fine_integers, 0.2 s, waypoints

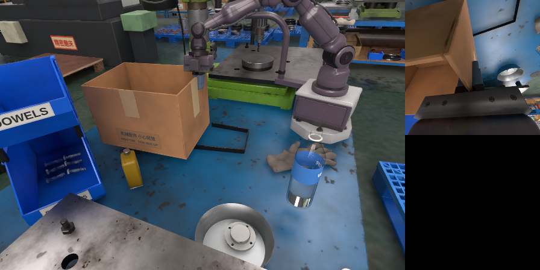R 370 -359 254, 18 7 -98, -31 95 1, 4. Camera 976 161 591, -62 -53 -57, -62 78 -6
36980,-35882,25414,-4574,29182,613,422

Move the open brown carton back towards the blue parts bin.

38672,-39569,25512,-3181,29244,240,0
